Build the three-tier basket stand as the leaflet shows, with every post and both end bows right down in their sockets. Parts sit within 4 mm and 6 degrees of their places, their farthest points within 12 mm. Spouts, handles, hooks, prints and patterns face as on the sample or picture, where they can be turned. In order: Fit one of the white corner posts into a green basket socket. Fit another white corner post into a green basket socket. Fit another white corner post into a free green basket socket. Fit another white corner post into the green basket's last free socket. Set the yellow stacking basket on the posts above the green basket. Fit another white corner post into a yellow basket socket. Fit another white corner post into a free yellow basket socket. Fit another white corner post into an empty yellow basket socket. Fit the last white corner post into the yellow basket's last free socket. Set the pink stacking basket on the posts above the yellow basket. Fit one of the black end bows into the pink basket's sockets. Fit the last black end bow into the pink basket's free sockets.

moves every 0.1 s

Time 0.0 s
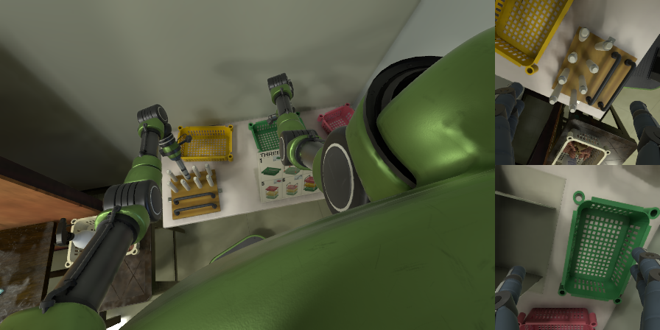C566 R542717394500600500448500585126t500425646i512574647m488574647e539636325 L432707349500600500552500415126t500575645i512426647m488426647e437624282

R500499498t500501500i500499500m500499500 L500499498t500499500i500501500m500501500
R496498498500497501500t500509500i500491500m500491500 L492498500502502500500t500491500i500509500m500509500
R491498496501493502500t500512500i500488500m500488500 L480498503505506500500t500488500i500512500m500512500
R483497494501488503500t500511499i500489499m500489499 L465496506509511501500t500489500i500511500m500511500
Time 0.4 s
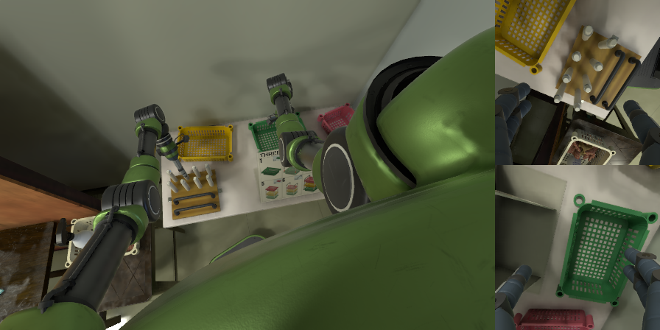C566 R540717393499600500444499583111t500435646i512563647m488563647e538637325 L428707350500600503549503413111t500565646i512436647m488436647e435624282

R476496491502483504500t500510499i500490499m500490499 L453496507512515502500t500489500i500511500m500511500
R471495489502480505500t500511500i500489500m500489500 L446495505513517502500t500489500i500511500m500511500
R468495488502478506500t500512500i500488500m500488500 L444494501513519503500t500489500i500511500m500511500
R468495487502477506500t500512500i500488500m500488500 L447492497513520504500t500489500i500511500m500511500
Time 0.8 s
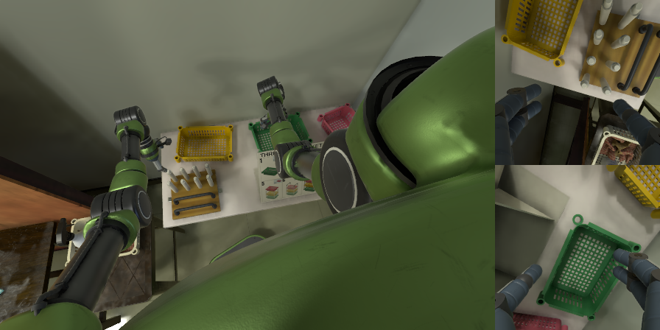C566 R530715390492600501426494567084t500449645i512550647m488550647e536641318 L410705352500598519529518406085t500552646i512449647m488449647e430626279

R469494485501477505500t500512500i500488500m500488500 L451492491513520505500t500489500i500511500m500511500
R469492484502477505500t500512500i500488500m500488500 L456491486512520505500t500489500i500511500m500511500
R469492483502477505500t500512500i500488500m500488500 L459490481511520506500t500489500i500511500m500511500
R469491481502477505500t500512500i500488500m500488500 L462488476509521507500t500489500i500512500m500512500
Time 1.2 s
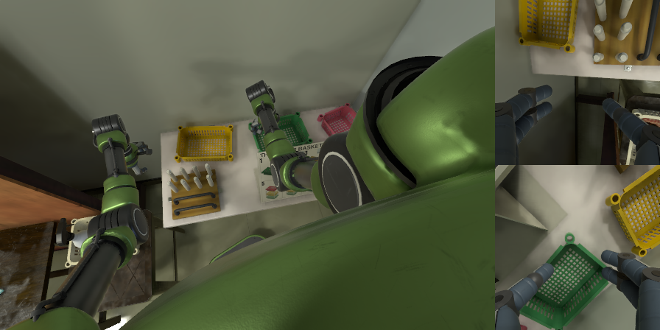C566 R519713385486599500411487543055t500464646i512535647m488535647e533644310 L394702348501595532504532405059t500538646i512463647m488463647e427633269

R469490480502476504500t500512500i500488500m500488500 L465486471508521508500i500507500m500507500
R469489479502476503500t500505499i500496499m500496499 L469484465507521509500t500490498i500508499m500508499
R469489477502477503500t500516495i500488497m500488497 L473481460506521510500t500496500i500504500m500504500
R469488476502477503500t500504499i500497499m500497499 L477477454504522510500t500489497i500509498m500509498
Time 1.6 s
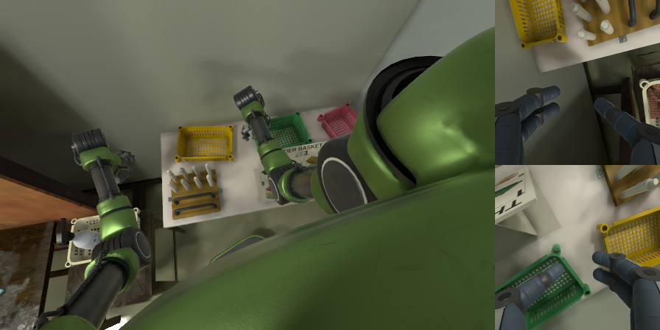C566 R508709378483598498403483516029t500478643i512524645m488524645e532647302 L383696337501592540477539411041t500529645i512471647m488471647e428641256

R469487474503477503500t500514496i500489498m500489498 L480474449502522510500t500478493i500518496m500518496
R469486472503476503500t500496502i500502501m500502501 L484471445500521511500t500502500i500500501m500500501
R469485470504477503500t500507499i500494499m500494499 L488468441498520511500t500509503i500494502m500494502
R469484468504477502500t500492503i500504502m500504502 L493466440496519512500
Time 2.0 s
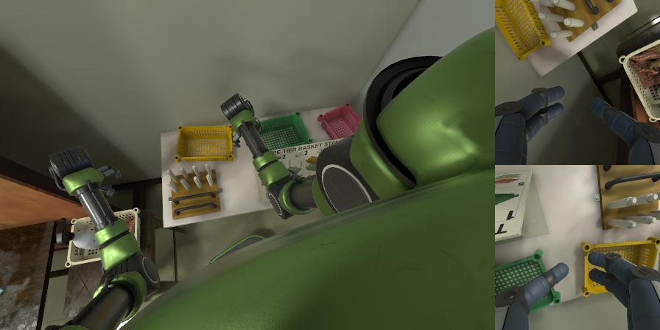C566 R497705369480598497403480487021t500482643i512520645m488520645e532649294 L377686318499592540450535421035t500526645i512474647m488474647e433648241

R468484466504477501500t500494502 L497465439494518512500i500496500m500496500
R468483463505477501500 L500465440493517511500
R467482462505477501500 L502464441492516511500
R466481459506477501500 L505463442491515510500
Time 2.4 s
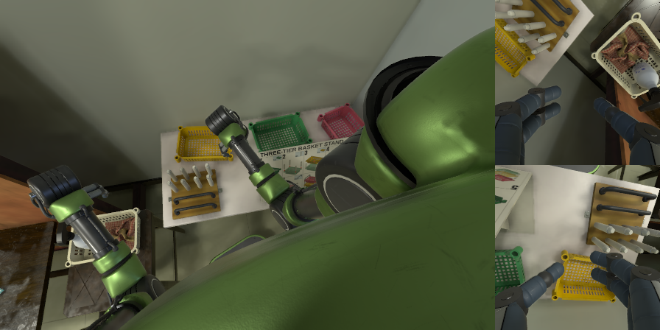C566 R485699357481598497410481460032t500475645i512524647m488524647e534651285 L377673297494594534431520431040t500529646i512472647m488472647e439651229

R465480458507477500500 L507462442490513510500
R463479457508478500500 L509463443489512509500
R461479457509478500500 L510464444488510508500
R458479457509478501500 L510468452489508506500
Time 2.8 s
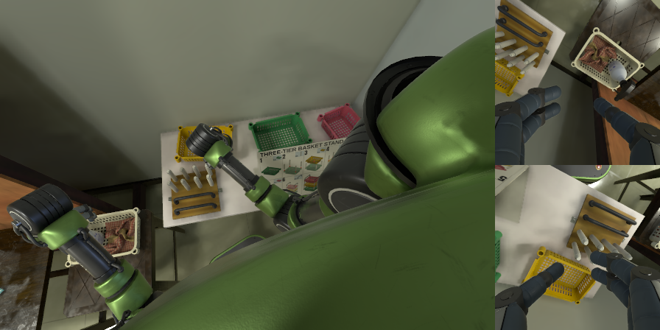C565 R472692342482598502425487435032t500475645i512524647m488524647e536652279 L379661277488597523420504440040t500529646i512472647m488472647e446652220

R455479457509478502500 L508474462491506505500
R451480459510479503500 L506483476494504503500
R447481462510480503500
R444483466509481504500
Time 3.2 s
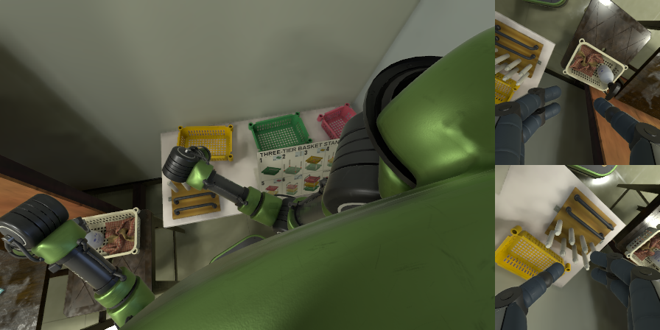C565 R454685329478597509444495417032t500475645i512524647m488524647e534652278 L381655269485597517417497444040t500529646i512472647m488472647e448652217

R443484470508482504500
R450488475507484504500
R461490480505487503500
R476494487503492502500
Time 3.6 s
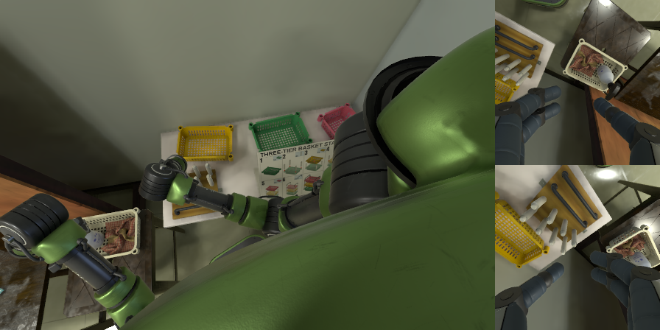C565 R437681320473595513460501408032t500475645i512524647m488524647e527651278 L381655269485598517417497444040t500529646i512472647m488472647e449652217

R489496493
hold
hold
hold
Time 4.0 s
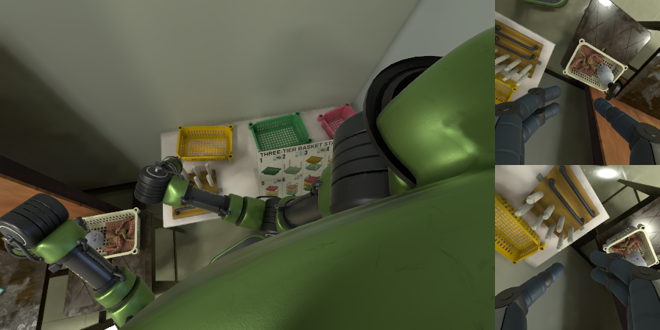C565 R435680320472595513462501408032t500475645i512524647m488524647e525650278 L381655269485598517417497444040t500529646i512472647m488472647e449652217

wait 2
L501499499
R502499499 L502498499
hold
L502499499
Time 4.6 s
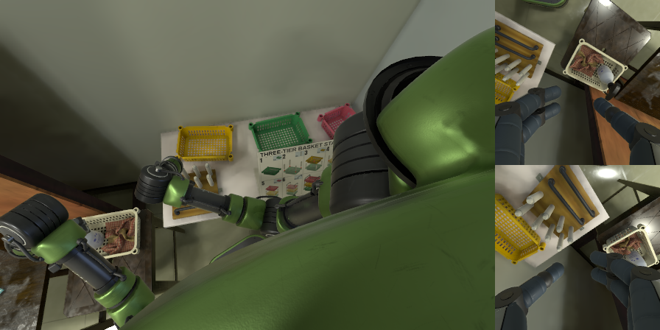C565 R435680319472595513462501408032t500475645i512524647m488524647e525650278 L381655269485598517417497444040t500529646i512472647m488472647e449652217

hold
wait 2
B501500499
B505502490
B514504474
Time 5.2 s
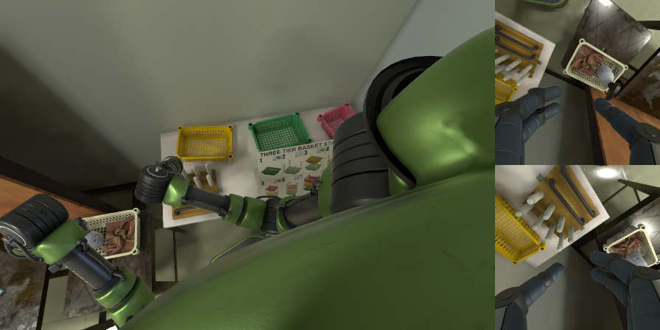C565 R435680320472595513462501408032t500475645i512524647m488524647e525651279 L381655269485597517417497444040t500529646i512472647m488472647e448652217

B523507456
B530509443
B535510434
B537510431
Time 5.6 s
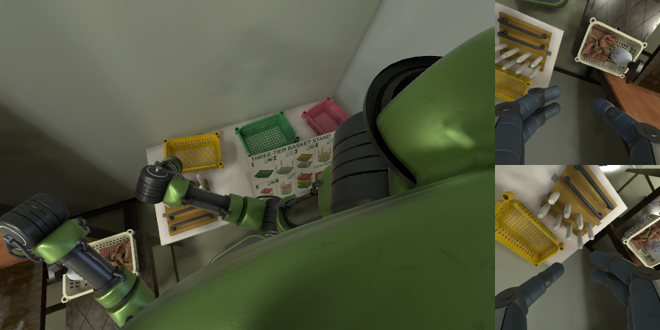C565 R435680320472595513462501408032t500475645i512524647m488524647e525650279 L381655270485597517417497444040t500529646i512472647m488472647e448652218

B536509433
B532508440
B525507452
B516505467
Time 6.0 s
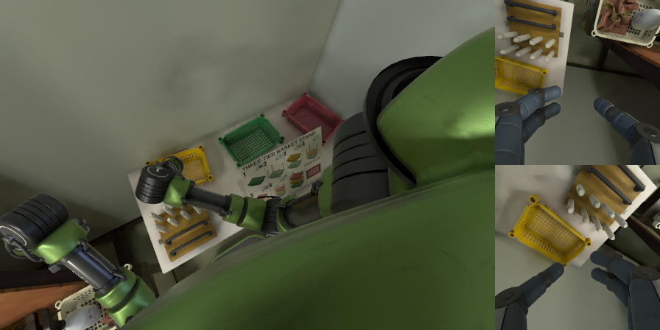C566 R436680319472595512462500408032t500475645i512524647m488524647e527650277 L382655269486598516417497444040t500529646i512472647m488472647e450652215

B507502485
hold
hold
hold
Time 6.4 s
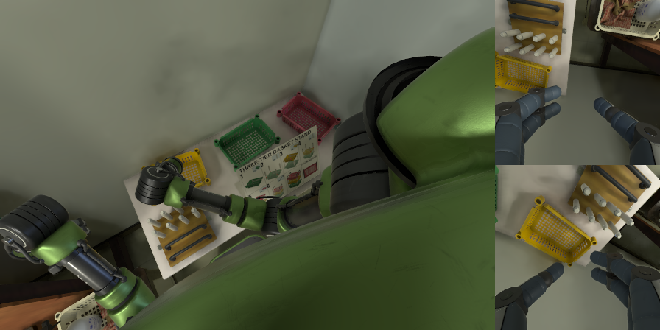C565 R435680319472595513462501408032t500475645i512524647m488524647e525651278 L381655269485597517417497444040t500529646i512472647m488472647e449652216

hold
hold
hold
hold
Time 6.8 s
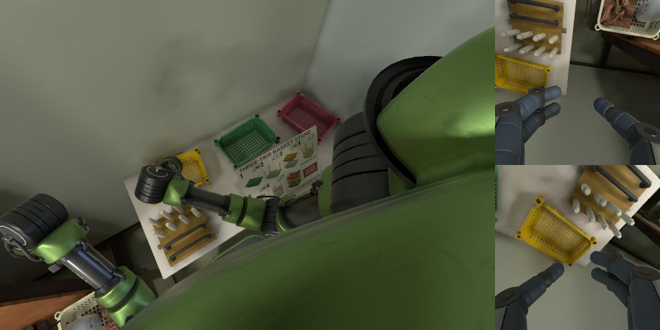C565 R435680319472595512462501408032t500475645i512524647m488524647e525650278 L381655269485598516417497444040t500529646i512472647m488472647e449652216

hold
hold
R502499499
hold
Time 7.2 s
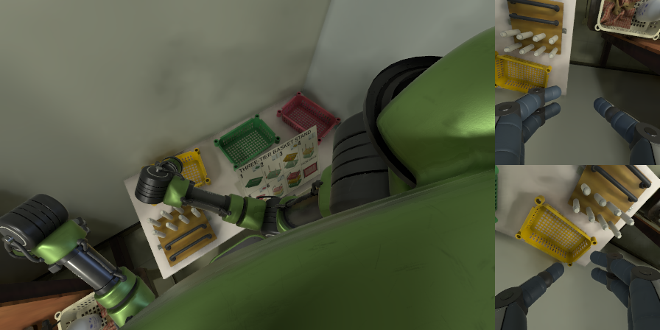C565 R435680319472595513462501408032t500475645i512524647m488524647e525650278 L381655269485597517417497444040t500529646i512472647m488472647e449652217

hold
R501501500 L501501500
R501504499e500505500 L501504499e500505500
R502509499e500510500 L502509499e500510500
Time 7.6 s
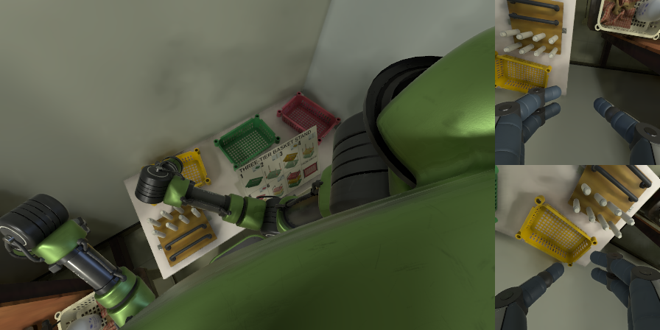C565 R435680319472595512462501408032t500475645i512524647m488524647e525650278 L381655269485598517417497444040t500529646i512472647m488472647e449652216

R502516499e499518500 L502516499e499518501
R501522499e500523500 L502522499e500523501
R501528499e500526500 L501528500e501526499
R500532500e501526500 L501531500e502526497
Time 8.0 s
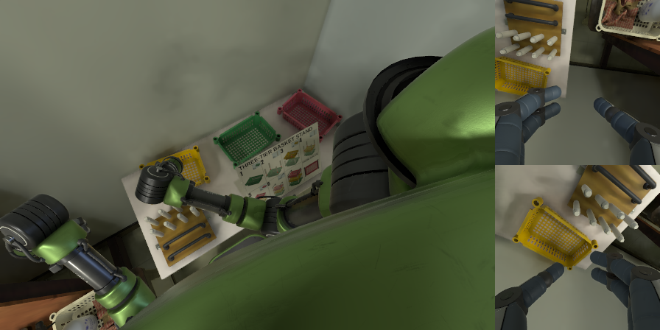C565 R435680319472595513462501408032t500475645i512524647m488524647e525651278 L381656269485598517417497444040t500529646i512472647m488472647e449652216

R501530500e501526500 L501529500e502525498
R501527500e500525500 L501527499e501525499
R502524499e500525500 L501525499e500525500
R501523499e500525500 L501524499e500525501
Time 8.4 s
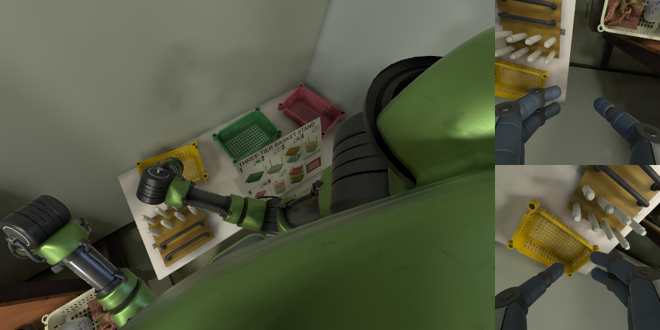C565 R435682320472595513462501408032t500475645i512524647m488524647e526651278 L381657269485598517417497444040t500529646i512472647m488472647e450652216

R501524499e500525500 L501524499e500525500
R501524500e499525500 L501523499e499525501
R501525500e500525500 L501524499e500525500
R501523500e500525500 L502523500e499525501
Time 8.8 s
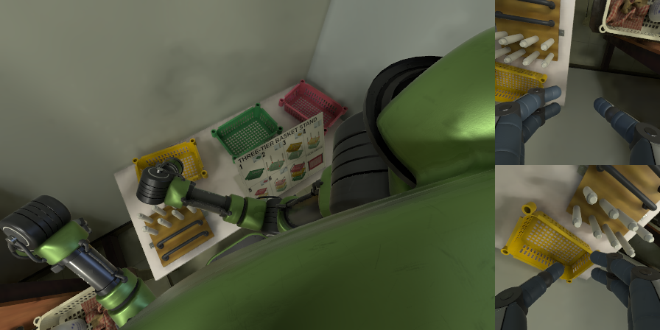C565 R435682320472595513462501408032t500475645i512524647m488524647e526651278 L381657269485598517417497444040t500529646i512472647m488472647e450652216

R501524499e500525500 L502524500e500525501
R501524499e500525500 L502524500e499525501
R501524499e500525500 L501524499e500525501
R501523499e500525500 L501523499e499525501
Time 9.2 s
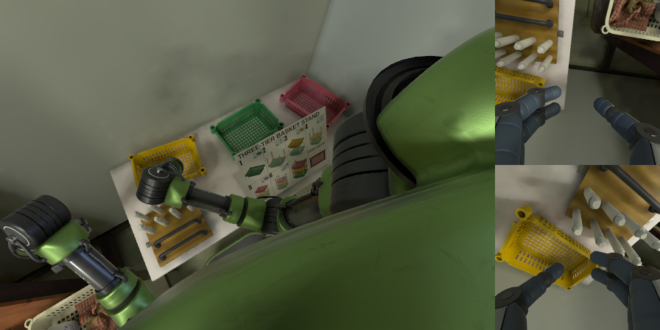C565 R435682319472595513462501408032t500475645i512524647m488524647e526651278 L381657269485598517417497444040t500529646i512472647m488472647e450652216

R501524500e500525500 L501525499e500525500
R501524500e500525500 L501524500e499525501
R501524500e500525500 L501524500e499525501
R501522499e499525500 L501522500e498525502
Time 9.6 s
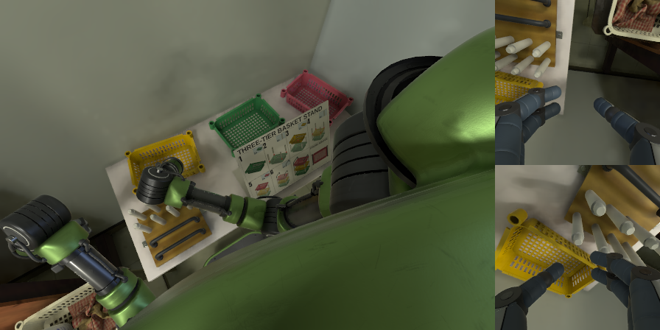C565 R435682320472595513462501408032t500475645i512524647m488524647e526651278 L381657269485598517417497444040t500529646i512472647m488472647e449652216

R501519499e498525500 L501519499e497525503
R501514499e498520500 L501513499e497521504
L501507499
hold
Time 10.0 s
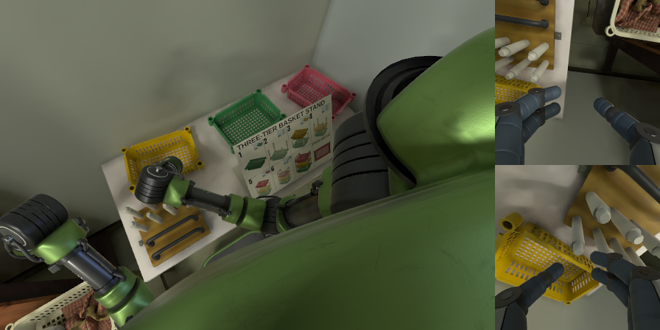C565 R435680319472595513462501408032t500475645i512524647m488524647e525650278 L381655269485598517417497444040t500529646i512472647m488472647e449652217

hold
R502512500 Lt500497500i500503500m500503500
R503523500 Lt500495499
R503532500 Lt500484495i500511497m500511497
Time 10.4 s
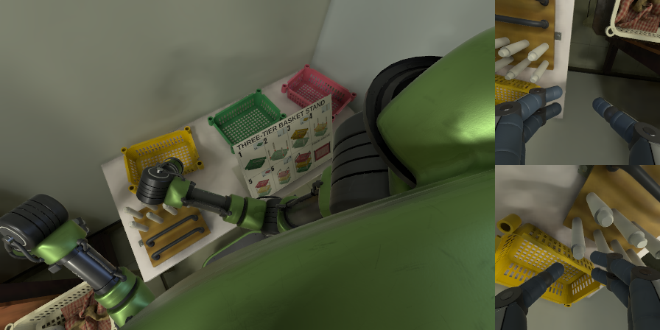C565 R435683320472595513462501408032t500475645i512524647m488524647e526651278 L381655269485598517417497444035t500526645i512474646m488474646e449652217

R502533499t500504500i500496500m500496500 Lt500495499i500503499m500503499
R501531499t500512500i500488500m500488500 Lt500503502i500499501m500499501
R501527499t500512500i500488500m500488500 L502500501500501500500t500508503
R502519500t500504499i500496499m500496499 L507502506500504500500t500505501
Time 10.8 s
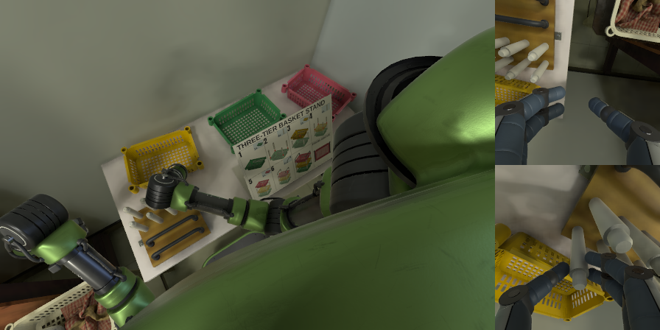C565 R435694319472595513462501408015t500483646i512516647m488516647e528651278 L381655269485598517417497444030t500524646i512476646m488476646e449652217

R502511500t500513494i500490496m500489496 L514505512500509499500
R502507500t500525486i500481491m500481491 L522508519500515499500
R502503500t500530482i500476489m500476488 L528511524501520499500
R502494500 L533512527501522499500
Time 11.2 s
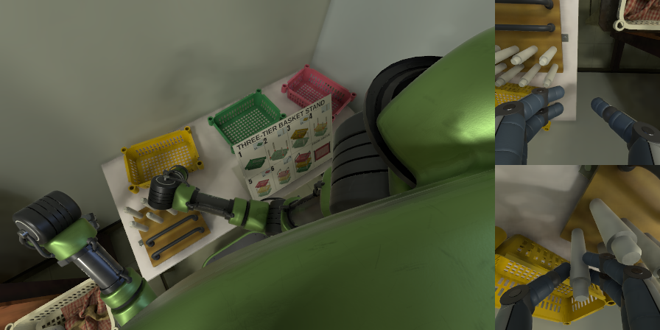C565 R435696320471595512462500408011t500486643i512515645m488514646e528651278 L387658275489598518410498457033t500526645i512476647m488476647e450652214

R503482502499500500500t500528484i500476489m500476489 L535512527502523499500
R505466510497498499500 L536511526502523498500
R510455521495497499500 L537511524502523498500
R516454534493496498500 L537510523502523498500
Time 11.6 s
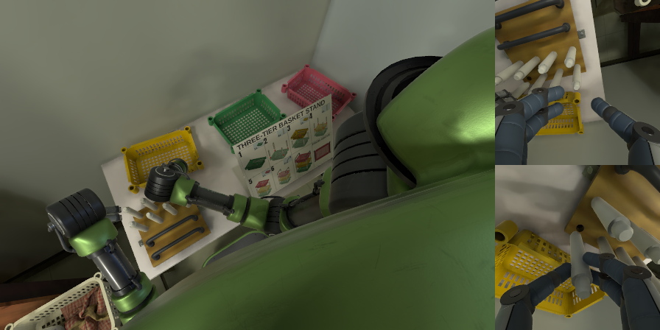C565 R437687322472596509463498407011t500487643i512515646m488514646e527651279 L400662284496597522401500484033t500526645i512476647m488476647e452652209

R522458545493495498500 L538511523503523499500
R526465552494495499500i500475488m500476488 L537511522503523498500
R529471556495496499500 L538512521502523498500
R531477557 L537511521502523498500
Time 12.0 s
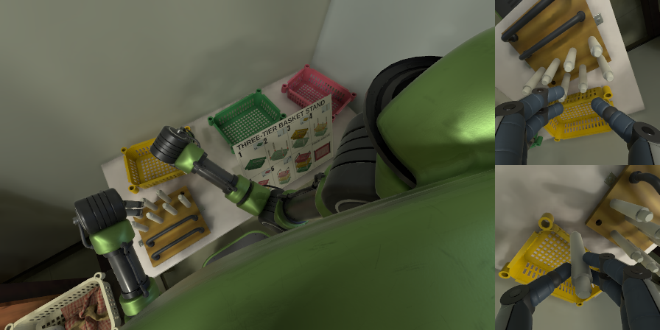C565 R445674339473596499468490406010t500487643i512515646m488514646e525650284 L413666292505597524401502511033t500526645i512476647m488476647e453651204

R531481559498498500500 L537512520502524499500
R533485559 L536512519503524499500
R534487559 L535513518503523499500
R535489558t500526486 L534513517502523498500
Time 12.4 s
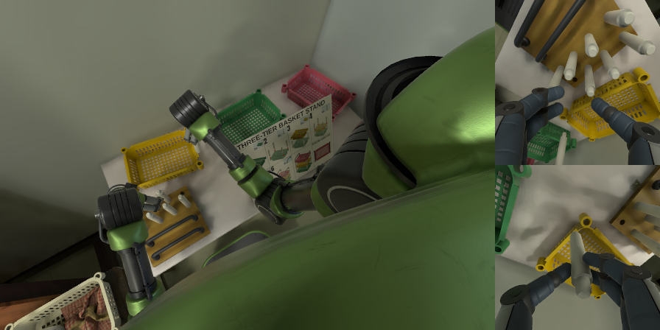C565 R456668360473596496470488405010t500487643i512515646m488514646e523649292 L425670299512596524408502539033t500526645i512476647m488476647e451651202

R536491557501499500500 L532513515502523499500
R536493557501500501500 L529514514502523499500
R537494556502500501500 L527515512503523499500
R536496553 L522515510503522499500
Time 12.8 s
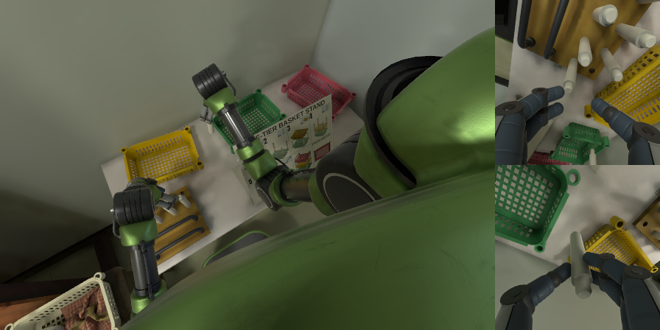C566 R469666380473596496471488405011t500487643i512515646m488514646e524646301 L436676304520596521422502563033t500526645i512476647m488476647e450651201

R534497547503501500500 L517514507503520500500
R527498538 L511512504502516500500
R520498527502501500500 L507509502502511500500
R512498516 L503505501501506500500
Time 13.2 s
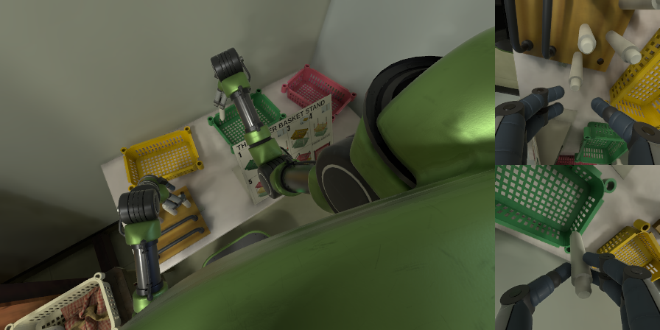C566 R479665395472596499470490405011t500487643i512515646m488514646e525644308 L441680307524595519437501578033t500526645i512476647m488476647e450651200

hold
hold
hold
hold
hold
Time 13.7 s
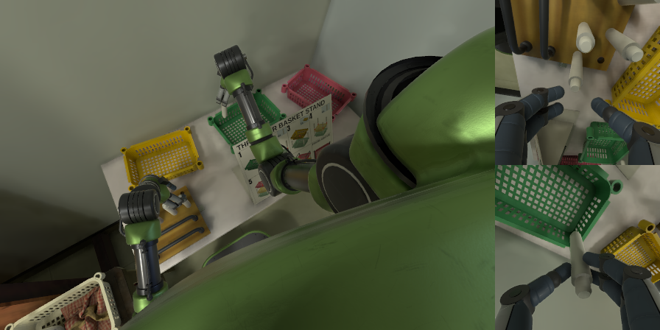C566 R480665396472596499470491405011t500487643i512515646m488514646e525644309 L441681307524595519439500579033t500526645i512476647m488476647e451651200

R499499499
R499499498
L500500498
Ri500474487m500475487
R500499499
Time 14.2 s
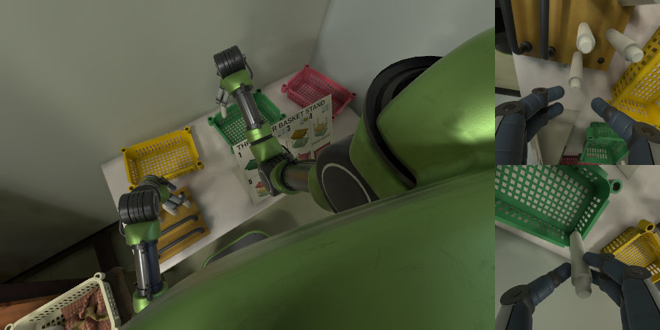C566 R480665396472596499470491405011t500487643i512515646m488514646e525644309 L441681307524595519439500579033t500526645i512476647m488476647e451651200

hold
hold
R507501509501501501500 L501510499
R514502519 L501521499
R523503532502502501500 L501531498
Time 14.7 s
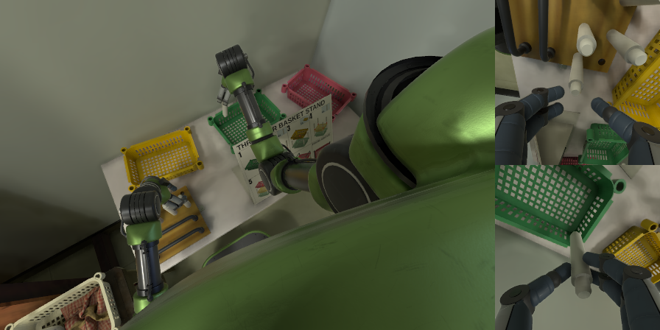C565 R482666399472596500469491405010t500487643i512515646m488514646e526643310 L441684307524595519439500579033t500526645i512476647m488476647e451651199

R529504539503502500500 L500532499501501500500t500496500i500505500m500505500
R534505544503502500500 L500530499t500488500i500512500m500512500
R536505546504502500500t500525487 L500526499i500512500m500512500
R537506546504503501500 L500518499t500496499i500504499m500504499
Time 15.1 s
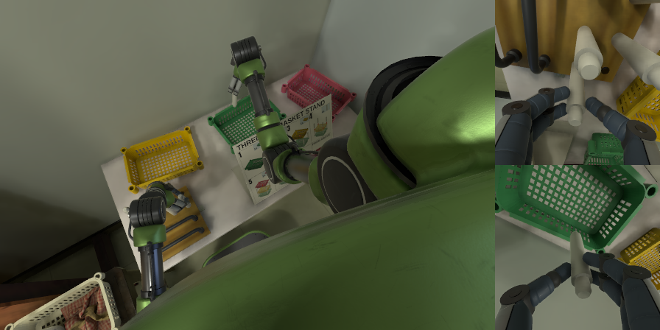C566 R492668414472596503467494406011t500487643i512515646m488514646e528640318 L441694307525595519440500580016t500517646i512484647m488484647e451650197

R538506546504503501500 L500510499t500487494i500511495m500511495
R538507545504503500500 L500506499t500475487i500520491m500520491
R538509545504503500500 L500503499t500470482i500525488m500525488
R536512542503503500500 L500494499t500471483
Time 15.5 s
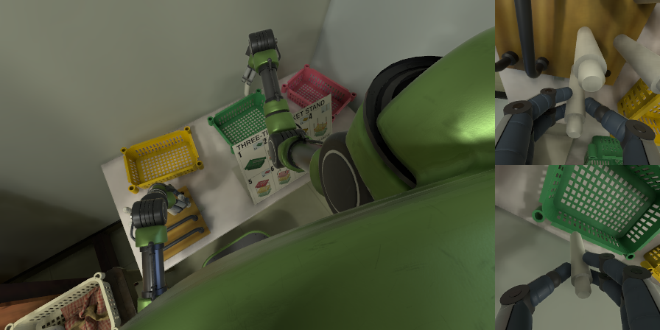C565 R505670430471595508464497407011t500487643i512515646m488514646e532636327 L441696307525595519440500580012t500514644i512486646m488486646e451650197

R533514539503504500500 L501484500
R526515530 L505473508t500472484
R518515520502502500500 L510467517500500501500
R510511509 L519469530
